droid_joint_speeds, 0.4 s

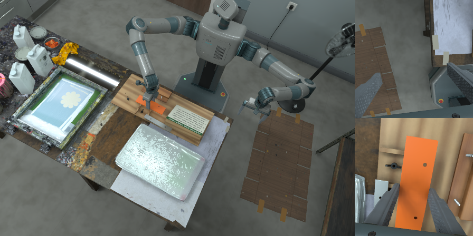R joints 120 33 -127 92 -65 71 141, 651 -234 76, 0 0 -100, -100 7 0, 56. L joints 113 62 -90 109 -73 105 -131, 523 379 186, 0 0 -100, 0 -100 0, 128. Torso joints 546. Base. Camera 1447 122 1579, -46 -9 -88, -39 91 11

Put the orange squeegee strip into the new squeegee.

[0.04, 0.06, -0.02, 0.14, -0.03, -0.03, 0.07, 0.63, 0.00, 0.00, 0.00, 0.00, 0.00, 0.00, 0.00, 0.00, 0.000, 0.000, 0.000, 0.000]
